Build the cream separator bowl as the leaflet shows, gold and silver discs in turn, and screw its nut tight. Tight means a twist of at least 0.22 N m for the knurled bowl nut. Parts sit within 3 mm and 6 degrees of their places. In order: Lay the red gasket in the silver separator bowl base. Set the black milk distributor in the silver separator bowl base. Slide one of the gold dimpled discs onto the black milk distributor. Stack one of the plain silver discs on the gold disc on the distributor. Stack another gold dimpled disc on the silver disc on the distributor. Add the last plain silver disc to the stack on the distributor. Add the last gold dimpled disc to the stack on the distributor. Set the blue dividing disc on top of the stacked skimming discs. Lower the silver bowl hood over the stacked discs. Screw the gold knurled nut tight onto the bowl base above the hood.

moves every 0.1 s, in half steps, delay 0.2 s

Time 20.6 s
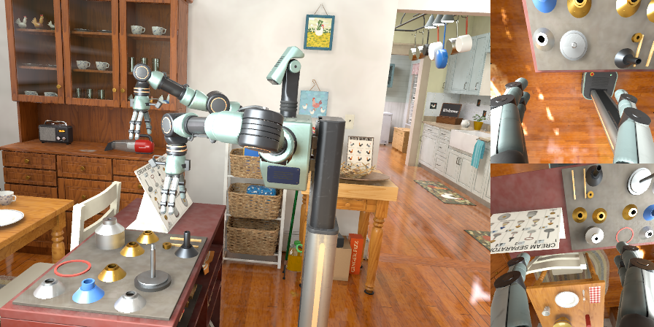C512 R402557629500600500485500401126t500425646i512574647m488574647e475525649 L453593529500600500515500599126t500575645i512426647m488426647e513528477

R507500503 L503498500
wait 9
R505496504 L506494501
R505488504e500490500 L506486501e500490500
R507476503e498480501 L504476502e498476501
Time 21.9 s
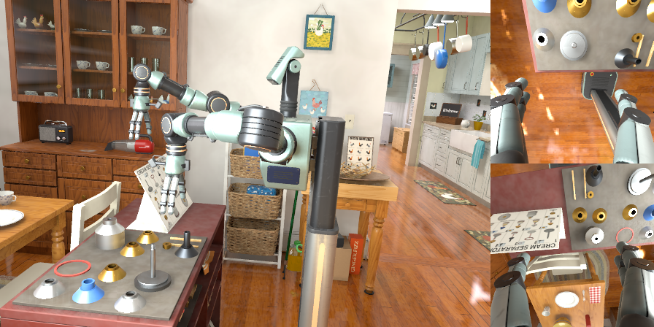C512 R402557629500600500485500401126t500425646i512574647m488574647e475525649 L453593529500600500515500599126t500575645i512426647m488426647e513528477

R507466503e500470500 L504468502e498464501
R508458504e500460500 L506458501e500456503
R506450505e503452500 L504448499e501446504
R505444504e503448500 L503442500e502438506
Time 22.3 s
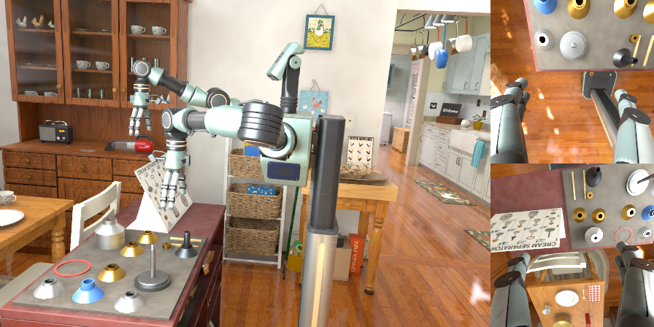C512 R402554629500600500485500401126t500425646i512574647m488574647e475521649 L453589529500600500515500599126t500575645i512426647m488426647e513524477

R507448503e503452500 L503446500e501442504
R505454504e500458500 L503454500e498452501
R504454502e500458500 L503454500e498452501
R504454502e500456500 L503454500e498452501
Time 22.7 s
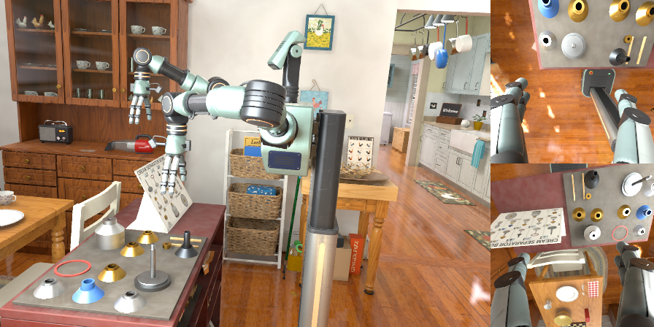C512 R402541629500600500485500401126t500425646i512574647m488574647e475510649 L454577529500600500515500599126t500575645i512426647m488426647e514512478

R504454502e500456500 L504454502e498454501
R507452503e500454500 L504452502e500450503
R507452503e500454500 L506450501e500450503
R505456504e500458500 L506454501e498456501
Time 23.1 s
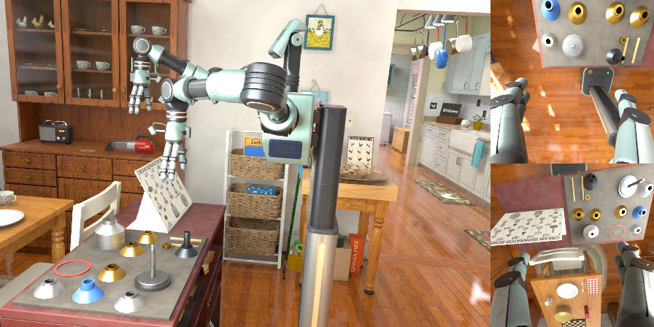C512 R402531629500600500485500401126t500425646i512574647m488574647e475500649 L453567529500600500515500599126t500575645i512426647m488426647e514502478

R505454504e500456500 L504454502e498454501
R505454504e500456500 L503454500e500452503
R505452504e500456500 L503452500e500450503
R505452504e500456500 L506452501e500452503
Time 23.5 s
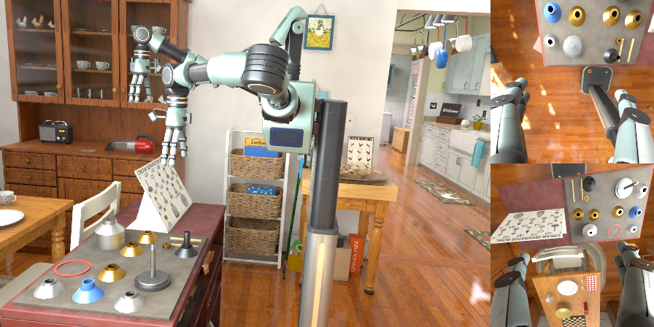C512 R402521629500600500485500401126t500425646i512574647m488574647e475490649 L453557529500600500515500599126t500575645i512426647m488426647e514492477

R507456503e500458500 L506454501e498454501
R507458503e500460500 L504456502e497458500
R507464503e497464500 L504464502e496466498
R505474504e497474500 L504474499e496476498
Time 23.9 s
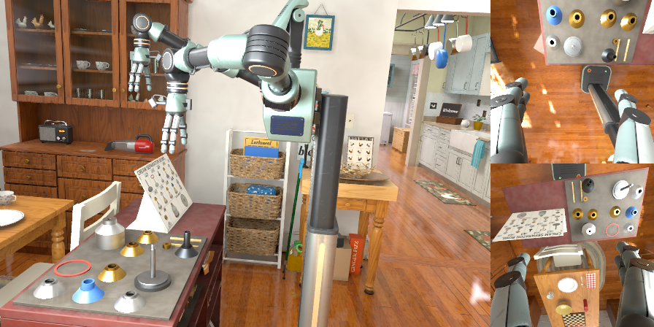C512 R402511629500600500485500401126t500425646i512574647m488574647e475480649 L453547529500600500515500599126t500575645i512426647m488426647e514482477

R505486504 L504484499e498486501
R507496503
L504496502
hold
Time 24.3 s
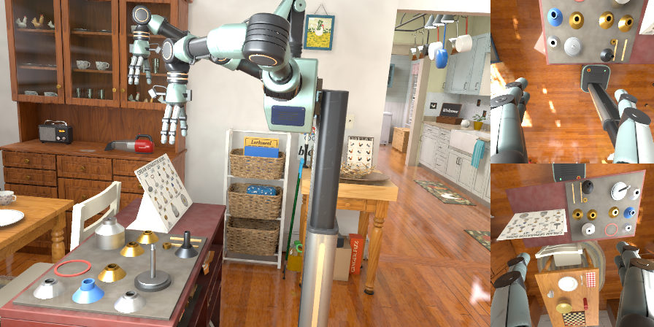C512 R402506629500600500485500401126t500425646i512574647m488574647e475473649 L453542529500600500515500599126t500575645i512426647m488426647e513477477

hold
hold
B500500502
B499500510
